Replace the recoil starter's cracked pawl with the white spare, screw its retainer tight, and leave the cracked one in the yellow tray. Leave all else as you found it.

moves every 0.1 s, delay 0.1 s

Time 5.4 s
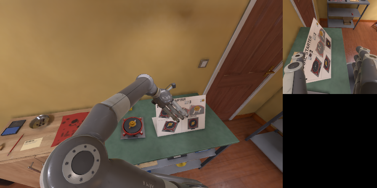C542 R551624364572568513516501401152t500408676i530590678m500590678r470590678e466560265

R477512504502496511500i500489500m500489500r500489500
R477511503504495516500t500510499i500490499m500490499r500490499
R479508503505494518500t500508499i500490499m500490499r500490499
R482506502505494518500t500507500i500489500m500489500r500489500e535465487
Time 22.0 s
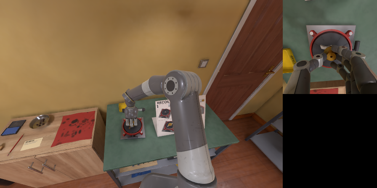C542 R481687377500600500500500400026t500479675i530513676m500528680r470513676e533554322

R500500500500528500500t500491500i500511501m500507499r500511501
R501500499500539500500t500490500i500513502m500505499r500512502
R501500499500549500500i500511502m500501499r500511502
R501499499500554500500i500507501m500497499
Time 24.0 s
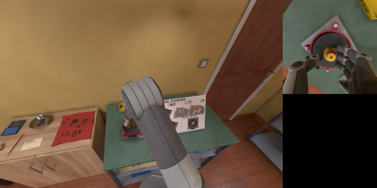C542 R480687375500600500573500568039t500468676i530530678m500530678r470530678e495552303

R500500502500554499500
R500500501500555500500
R500500501500554500500
R501500502500554500500
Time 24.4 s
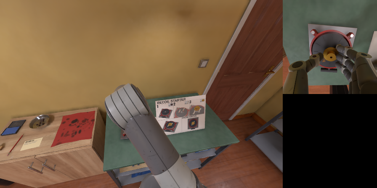C542 R480686376500600500599500489039t500468676i530530678m500530678r470530678e486556299

R501501502500552500500
R501500501500542500500
R501500501500529500500
R501500500500515500500
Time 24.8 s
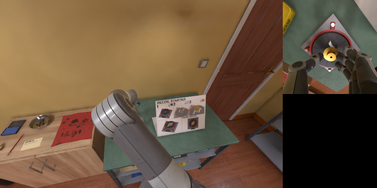C542 R480686377500600500572500430039t500468676i530530678m500530678r470530678e480560296

R500500500
hold
hold
R500500500500498500500t500504500i500497500m500496500r500497500
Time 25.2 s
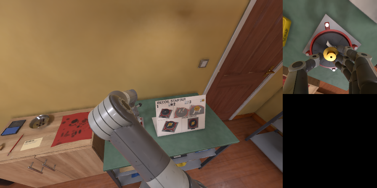C542 R480686377500600500562500421039t500468676i530530678m500530678r470530678e479561295

R500500500500497500500t500511500i500489500m500488500r500489500
R500500500500496500500t500511500m500488500
R500500500500495500500t500504500i500498500m500499499r500498500
R500500500500491500500t500500499i500503500m500499498r500503500
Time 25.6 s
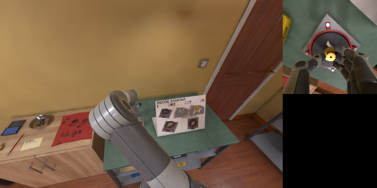C542 R480686377500600500565500424026t500476676i530521678m500526679r470521678e479561296

R499500501500484500500t500504497i500501499m500495497r500501499
R500500500500469500500t500511495i500496498m500491497r500496498
R500499499501454500500t500511495i500495498r500495498
R500499499501448500500t500512496i500494498m500488497r500494498
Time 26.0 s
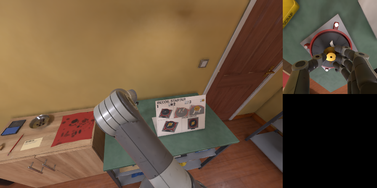C542 R480687376500600500589500454025t500479674i530521677m500527678r470521677e482559297

R500499499500447500500m500487497
R501499499500447500500i500497500r500497500
R501499500500447501500i500498500m500486497r500498500
R501499500500447501500t500511496i500498500m500485496r500498500
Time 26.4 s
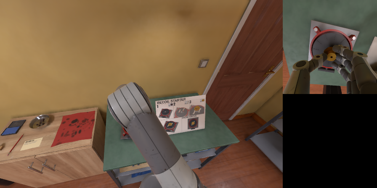C542 R480687375500600500594500533024t500480674i530516675m500527678r470516675e491554301

R501499500500447501500i500498500r500498500
R501499500500447500500m500485496
R501499501500447500500e516496508
R501499501500447501500
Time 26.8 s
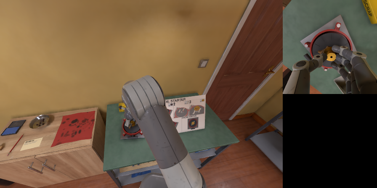C542 R481687375501600500540500592024t500480674i530514675m500527678r470515675e500550305

R501499501500447501500
R500499501500447500500
R500499501500447500500
R500499501499448500500
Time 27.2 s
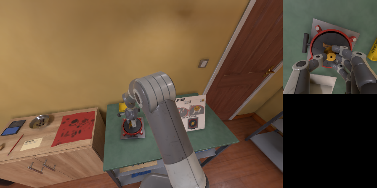C542 R482687375500600501451499587024t500480674i530514675m500527678r470514675e510549309

R500499501499447500500
R499499501499447500500
R499499501500447500500
R499499501500447501500
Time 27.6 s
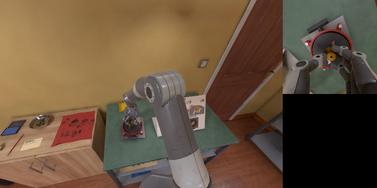C542 R482687376500600500403500524024t500480674i530514675m500527678r470514675e518549313

R499499501499447500500
R499499500500448500500e512503507
R499499500500448500500
R499499500500447500500
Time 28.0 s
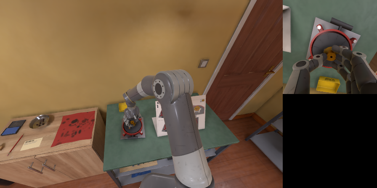C542 R482686377500600500417500445024t500480674i530514675m500527679r470514675e525551317

R499500500500448500500t500513496i500499500m500484496r500499500
R499499499500448500500
R499499499500449500500
R499500499500459500500
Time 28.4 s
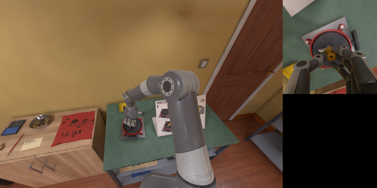C542 R481686377500600500482500402023t500480675i530513675m500527679r470514675e532553321

R500500499500472500500t500514495i500498500m500482495r500498500
R501500499500485500500
hold
hold
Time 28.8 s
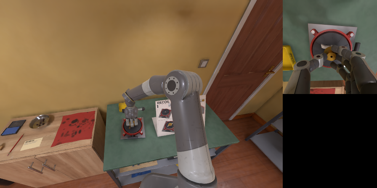C542 R480686377499600500510500400023t500480675i530512675m500527679r470512675e534554322

R500500500500500500500
hold
hold
hold
R501500499500503500500t500512496i500499500m500484496r500499500
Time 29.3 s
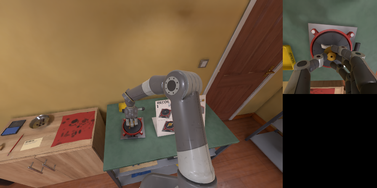C542 R480686377499600500510500401023t500481675i530512675m500527679r470512675e534554322

R502500499500506500500t500505499m500493499
R502500499500509499500t500499500i500501500m500501500r500501500
R502501499500513499500t500498500i500503500m500502500r500503500
R502501499500520500500t500497499i500504500m500503499r500504500
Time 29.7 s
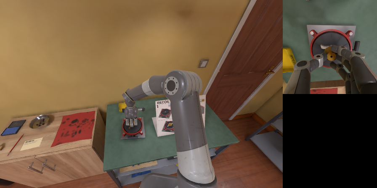C542 R480686377500600500502500400025t500479676i530511675m500528680r470511675e533554322

R501500500500527500500t500497499i500505500m500504499r500505500
R501500500500539500500t500490500i500513501m500507499r500513501
R501499499500550500500i500513502m500503500r500513502
R502499498500554500500i500511502m500499500r500511502
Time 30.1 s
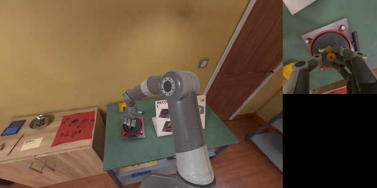C542 R481686377500600500450499414037t500473675i530520676m500533679r470521676e529552319

R502500498500555500500i500507502r500506502
R501500498500555499500m500497499r500504501
R500500499500554499500
R500500498500554500500
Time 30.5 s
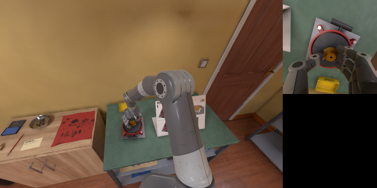C542 R482686376500600500404500471040t500468675i530529678m500531679r470529678e523550316

R500500498500555500500
R500499498500555500500
R499499498500555500500e479498489
R499500499500554500500
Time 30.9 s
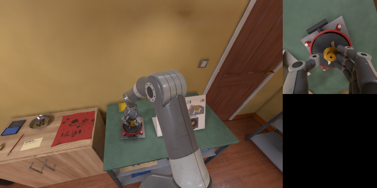C542 R482686375500600500422500563039t500468675i530530678m500530678r470530678e513549311

R498500499500554500500
R498500499500555500500
R498500500500555500500
R498500500500554499500
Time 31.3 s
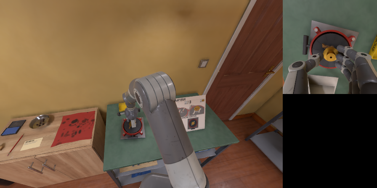C542 R481686375500600500496500600039t500468675i530530678m500530678r470530678e505550307

R498500500500554499500
R499500501500554500500
R499500501500554500500
R499500501500555500500
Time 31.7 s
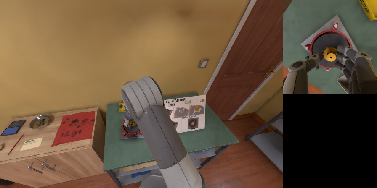C542 R480686375500600500573500569039t500468675i530530678m500530678r470530678e496552303

R499500501500555500500
R500500502500555500500
R501500502500554499500
R501501502500554499500e475514489
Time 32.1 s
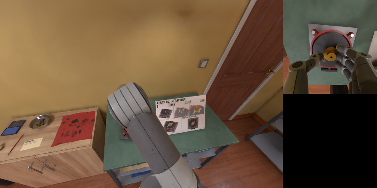C542 R480686376499600500600501500039t500468675i530530678m500530678r470530678e490554300

R500500502500552500500
R500500501500542500500
R501500501500529500500
R501500500500515500500
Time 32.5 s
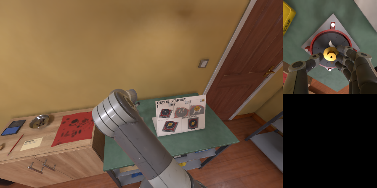C542 R480686377500600500568500427039t500468675i530530678m500530678r470530678e480560296

hold
hold
R500500500500498500500t500503500i500496500m500496500r500496500
R500500500500497500500t500511500i500488500m500489500r500488500
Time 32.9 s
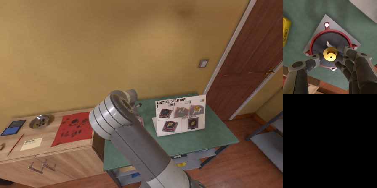C542 R480686377500600500562500421039t500468675i530530678m500530678r470530678e479561296

R500500500500496500500i500488500m500489500r500488500
R500500500500494500500t500510500i500494500m500501500r500494500
R499500501501490500500t500504500i500496500r500495500
R499500501501484500500t500499500i500499500m500497499r500499500
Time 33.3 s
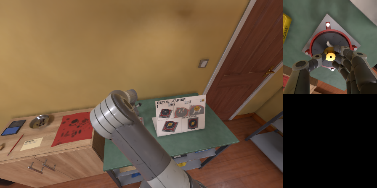C542 R480686377500600500566500425025t500477676i530519678m500526679r470519678e480560296

R500500499500469500500t500504498i500496499m500490498r500497499
R501500499500454500500t500511495i500493497m500487497r500494497
R500499499500448500500t500516494i500492497m500486497r500492497
R500499499500447500500
